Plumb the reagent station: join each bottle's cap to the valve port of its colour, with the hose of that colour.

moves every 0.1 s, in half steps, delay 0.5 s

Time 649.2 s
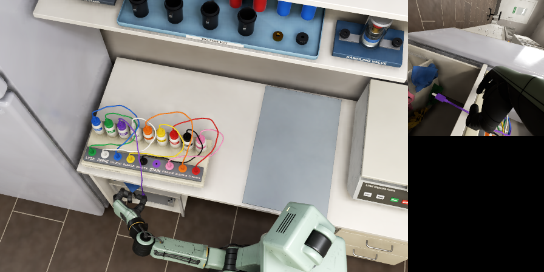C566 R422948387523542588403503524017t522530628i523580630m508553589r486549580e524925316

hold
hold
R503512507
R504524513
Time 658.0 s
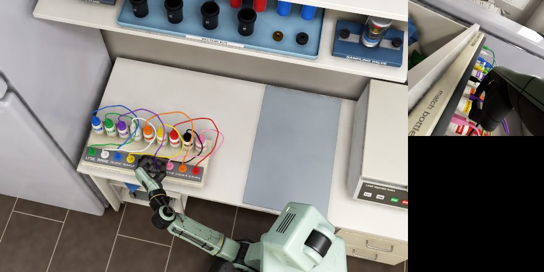C566 R445920415532523592407492535000t522541627i525567630m508554576r486551567e531927320

hold
R500508498
hold
hold
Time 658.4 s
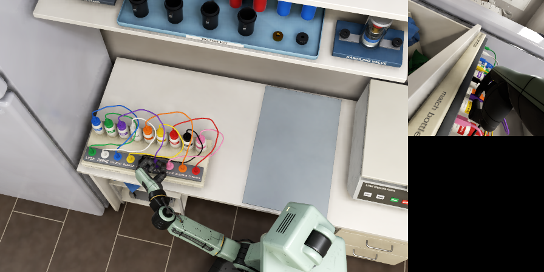C566 R445922415533522592407492535000t522542627i525567630m508554576r486551567e532927320

R502506500
hold
Rt505523487i505476483
R502510500
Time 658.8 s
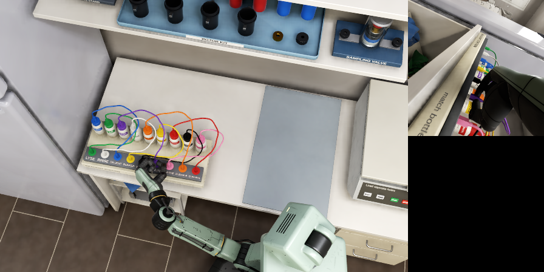C566 R445922415533522592407492535000t522542627i525567630m508554576r486551567e532927320

R502512500
R504516501498500500500
R504520501498500502500
R504522503
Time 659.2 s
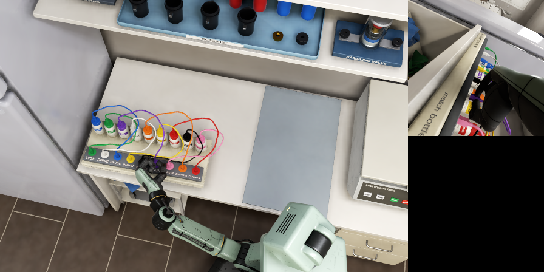C566 R445922415533523592407492535000t522542627i525567630m508554576r486551567e532927320

R504522501500500500500
R504524501
R504526503t504523486i505477484
R506526503498500498500
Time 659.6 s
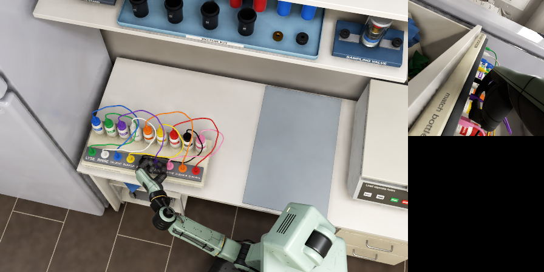C566 R445923415532523592407491535000t522542627i525567630m508554576r486551567e532927320

hold
hold
hold
R504524503
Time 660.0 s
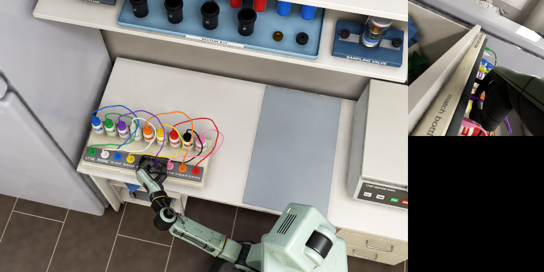C566 R445924415532523592407489535000t521542627i525568630m508554576r486551567e533927320

R505528505
R505532505498500498500
R507536505
R507540505498502498500
R507540505
R505534507
R505528507498502491500
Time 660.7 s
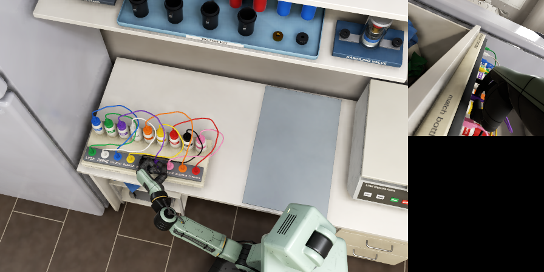C566 R445924415531524592407488534000t519543627i525568630m508554576r486551567e533927320

R503520507
R503514507500502492500
R503514505500502492500
R503514505
